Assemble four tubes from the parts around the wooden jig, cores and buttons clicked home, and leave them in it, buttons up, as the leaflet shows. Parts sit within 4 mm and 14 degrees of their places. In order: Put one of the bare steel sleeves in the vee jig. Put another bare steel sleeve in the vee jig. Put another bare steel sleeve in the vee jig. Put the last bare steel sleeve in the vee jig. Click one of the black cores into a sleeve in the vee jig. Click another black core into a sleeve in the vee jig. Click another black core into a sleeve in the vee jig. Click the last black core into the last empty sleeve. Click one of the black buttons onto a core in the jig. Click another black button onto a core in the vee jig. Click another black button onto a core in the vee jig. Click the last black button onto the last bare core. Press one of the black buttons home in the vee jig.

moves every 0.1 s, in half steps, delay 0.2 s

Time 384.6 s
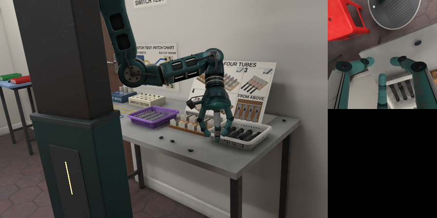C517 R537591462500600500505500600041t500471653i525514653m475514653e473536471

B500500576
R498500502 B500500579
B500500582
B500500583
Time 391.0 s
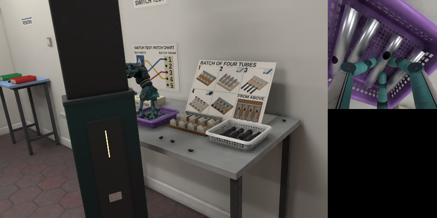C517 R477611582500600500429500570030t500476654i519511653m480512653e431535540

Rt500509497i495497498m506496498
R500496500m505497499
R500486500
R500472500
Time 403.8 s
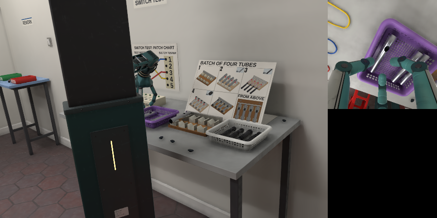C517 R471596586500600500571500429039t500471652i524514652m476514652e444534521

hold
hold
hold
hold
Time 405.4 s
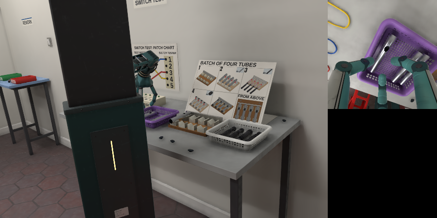C517 R471596586500600500571500429041t500471653i525515652m475514652e444534521

R505522492511498511500
R509546485522498522500
R511556483524498524500
R509552487520498518500
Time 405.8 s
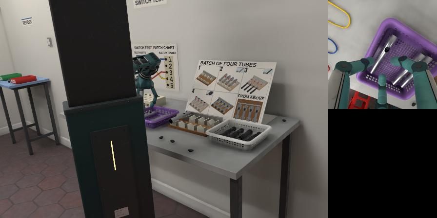C517 R471601585492599508571511430041t500471653i525515652m475514652e446534519

R507542491511498511500
R507530493
R509516491
R509506489496500496500
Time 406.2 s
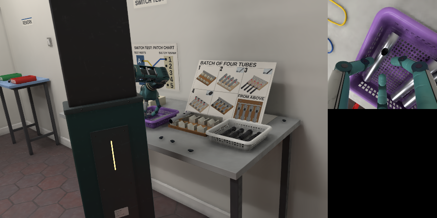C517 R473610583483597517570524433041t500471653i525515652m475514652e450533520

R504504496489500489500
R496506502485500483500
R494504504489500487500
R496504502
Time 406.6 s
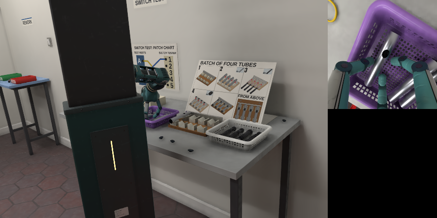C517 R474611582489599510571515432041t500471653i525515652m475514652e449533521

hold
Rt500503500i498499500m502499500
Rt500509500i493496500m507496500
Rt500512500i490494500m510494500
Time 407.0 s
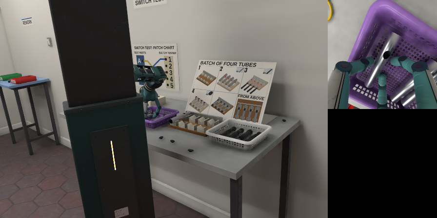C517 R474612582492599508572512431041t500471653i525515652m475514652e448533521

Rt500501500i499500500m501500500
Rt500502497i498499498m503499498
Rt500503496
Rt500508498i494497498m506497498
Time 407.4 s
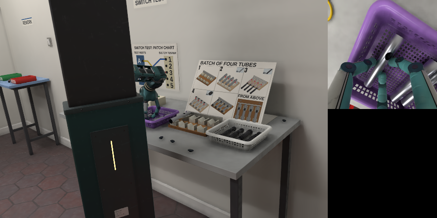C517 R474612582492599508572512431031t500475653i521512652m480512652e448533521

hold
R500498500
R500486500
R500472500
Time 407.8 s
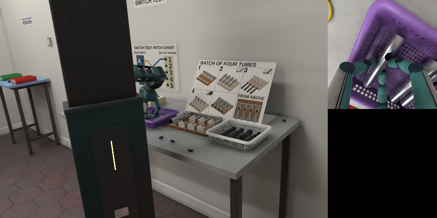C517 R474612582491599509572512431028t500476653i519511652m481511651e448533521

R500454500
R500440500
R500442500
R500454500
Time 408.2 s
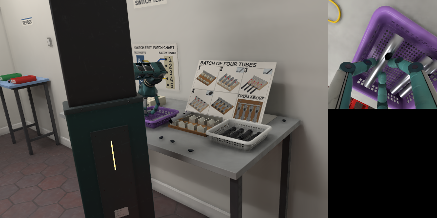C517 R474605582492599509572512431028t500476653i519511652m481511652e447534519

R500474500
hold
hold
hold
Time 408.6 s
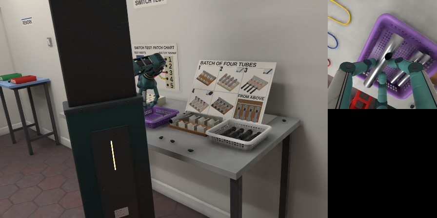C517 R474596582492599509572512431028t500476653i519511652m481511652e446534518

R521498486498500498500
R544496468496500494500
R568494450491500491500
R583494437489500489500
R591494430489500489500
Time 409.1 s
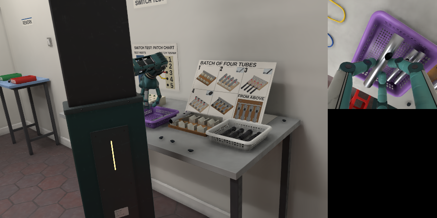C517 R478596579493600507572510431028t500476653i519511652m481511652e447534518

R593494430489500489500
R593496430487500487500
R593496432487500487500
R591504432489498487500
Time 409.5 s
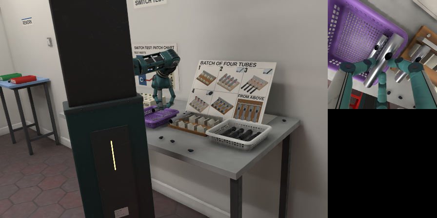C517 R499595563502600499572498431028t500476653i519511652m481511652e456532517

R585510437489498489500
R566514450491500491500
R547514466493500493500
R525510482
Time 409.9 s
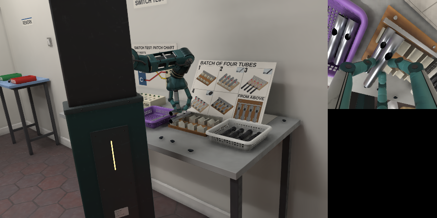C517 R518596549510599491572486432028t500476653i519511652m481511652e465529516

hold
hold
R498498500
hold
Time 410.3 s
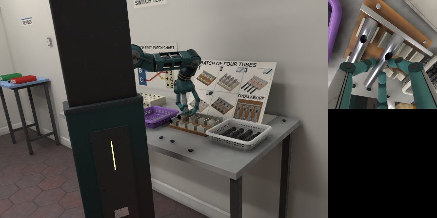C517 R523598545513599489572483432028t500476653i519511652m481511652e467528516

R500502500
R500520500502502500500
R500534500504502502500
R500536498
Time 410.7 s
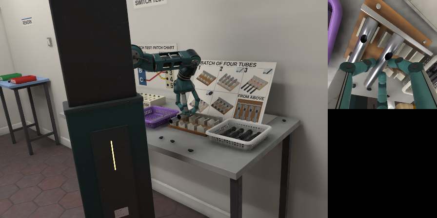C517 R523598545513599489572483432028t500476653i519511652m481511652e467528516

R500526500
R498514500
R500504500
Rt500505497i498499499m502499499
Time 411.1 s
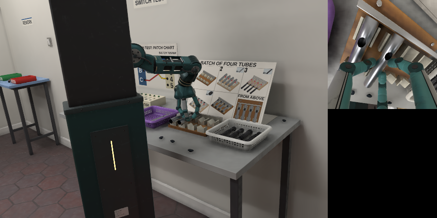C517 R523605545512599491571485431028t500476653i519511652m481511652e469527517

Rt500500498i502501500m498501500
Rt500497499i505503501m495503501
Ri505503501m495503501
Rm495503501
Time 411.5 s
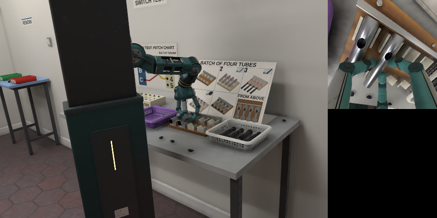C517 R523605545512599491571485432030t500474652i520511652m481511651e469527517

Rm495503501
Rm495503502
Ri502501501m494503502
Ri503502501
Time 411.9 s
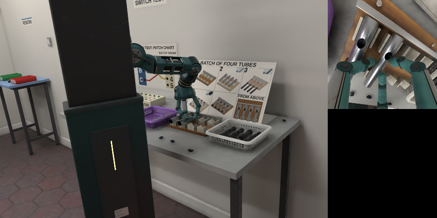C517 R523605545512599491571485432036t500473652i523513652m478512651e469527517

Rm494504502
R498500498
R498492500m493504502
R496482500m493504503
R496478502i499500500m496502502
R496476502500498500500m502499499
R496466504500492496500m504497498
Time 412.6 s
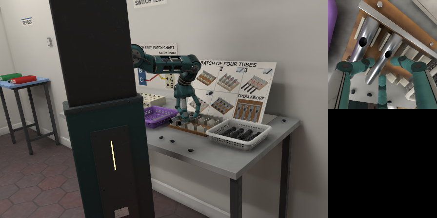C517 R522602545512599491571485432043t500473652i525514653m472516654e467528516

R493456507499482488500t500498500i501501500m502499499
R481468512500462474500
R469484517501442462500
R461494517499426460500
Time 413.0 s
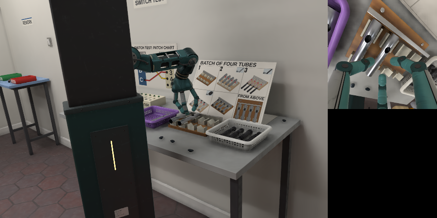C517 R521595547519598492577480439041t500472652i525514653m475515653e464529516

R461494519495420462500
R463496519489420467500
R465496519488422473500
R467498519486424479500
